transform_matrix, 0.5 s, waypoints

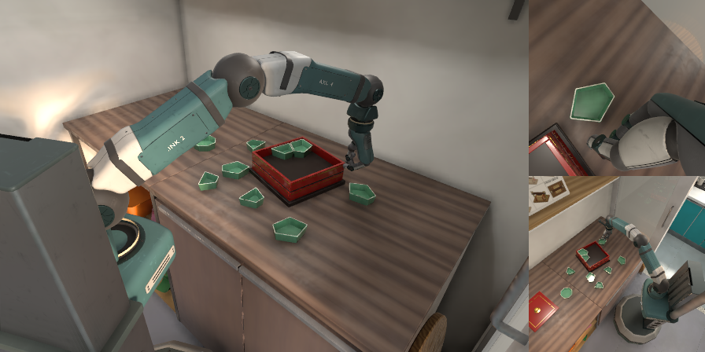R 535 -437 125, 30 52 -80, -42 -68 -60, 0, tips 41 45 121, 21 52 123, 5 40 64. Base. Camera -333 -409 640, 81 20 -56, 25 -97 1
matrix: 0.855 -0.420 0.304 0.535 -0.518 -0.677 0.523 -0.437 -0.014 -0.605 -0.796 0.125; gripper: 0.000; thumb: 0.041 0.045 0.121; index: 0.021 0.052 0.123; middle: 0.005 0.040 0.064
base: 0.000 0.000 0.000

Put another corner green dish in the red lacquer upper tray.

matrix: 0.866 -0.399 0.302 0.518 -0.500 -0.690 0.523 -0.480 -0.001 -0.604 -0.797 0.057; thumb: 0.042 0.045 0.121
